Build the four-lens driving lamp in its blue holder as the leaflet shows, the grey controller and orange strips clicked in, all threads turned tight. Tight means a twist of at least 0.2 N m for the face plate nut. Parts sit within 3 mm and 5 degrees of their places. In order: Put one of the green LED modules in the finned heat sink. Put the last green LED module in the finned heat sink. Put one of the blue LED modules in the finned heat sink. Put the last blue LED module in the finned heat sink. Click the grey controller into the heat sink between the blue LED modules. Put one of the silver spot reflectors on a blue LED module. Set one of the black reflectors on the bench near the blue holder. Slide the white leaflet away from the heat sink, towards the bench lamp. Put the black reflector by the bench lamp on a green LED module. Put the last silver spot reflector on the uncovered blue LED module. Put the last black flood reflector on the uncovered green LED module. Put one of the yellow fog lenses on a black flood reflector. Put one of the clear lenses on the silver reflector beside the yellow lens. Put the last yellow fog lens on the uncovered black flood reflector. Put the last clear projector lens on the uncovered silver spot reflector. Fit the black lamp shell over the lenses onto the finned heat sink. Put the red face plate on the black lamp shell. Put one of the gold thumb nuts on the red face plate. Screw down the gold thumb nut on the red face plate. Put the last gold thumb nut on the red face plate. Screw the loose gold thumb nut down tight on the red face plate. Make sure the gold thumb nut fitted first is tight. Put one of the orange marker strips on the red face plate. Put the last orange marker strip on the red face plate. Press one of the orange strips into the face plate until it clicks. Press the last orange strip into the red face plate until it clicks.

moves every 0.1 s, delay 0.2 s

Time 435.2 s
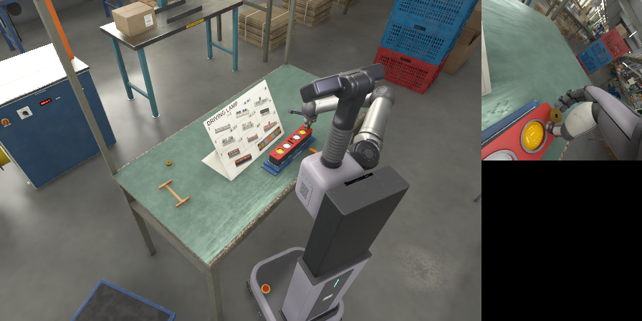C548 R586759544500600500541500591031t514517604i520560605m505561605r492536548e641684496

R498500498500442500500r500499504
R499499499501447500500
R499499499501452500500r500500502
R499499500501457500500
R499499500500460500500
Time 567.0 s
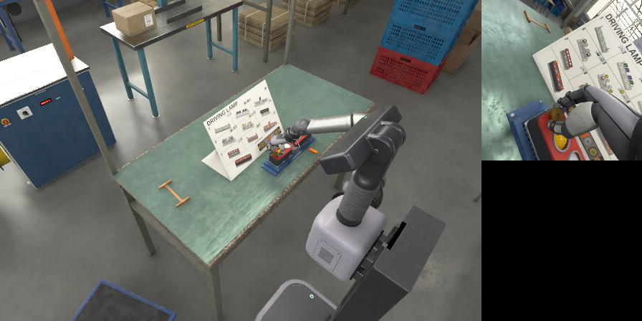C548 R542760496500600500406500535019t512522604i520553606m505554605r492534554e626687460

Rr500500498
Rr500500498
hold
Rr500500498
hold
Rr500501498
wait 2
R500499500
R500499501500502500500i498489496r500501499
R500499501500510500500
R500499501501517500500
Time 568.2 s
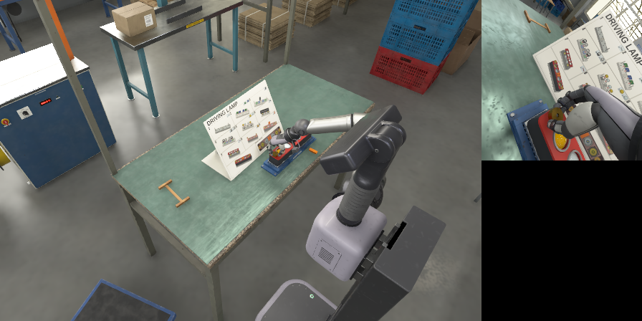C548 R542760496500600500406500535019t512522604i520553605m506554605r492535548e626687460

R500499501501516501500t504528488i498487495m499486493r500501499
Rt505531486i498485494m499484492
Rt507534484i497484494m499482491
hold
hold
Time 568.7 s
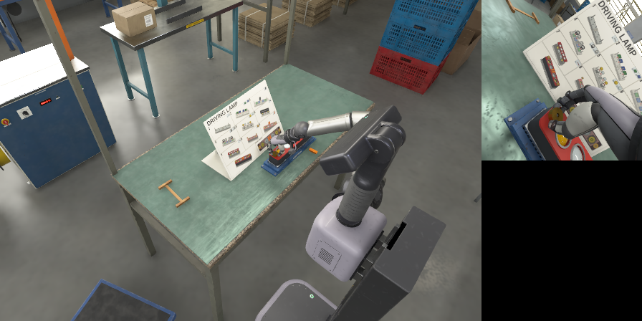C548 R542760496500600500413499550018t510523604i521553605m506555605r492536547e625683460

Rt508534484m495481491
hold
R500499500500502499500
R500499501500508499500i497483493m503485493
R500499501500514499500i496482492m505489494
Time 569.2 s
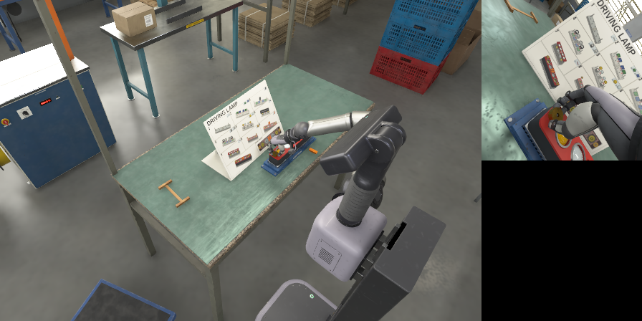C548 R542760496499600500414499550017t511523604i521553605m501553605r492536547e625683460

R500499501500514500500
Rm502486493
hold
hold
hold
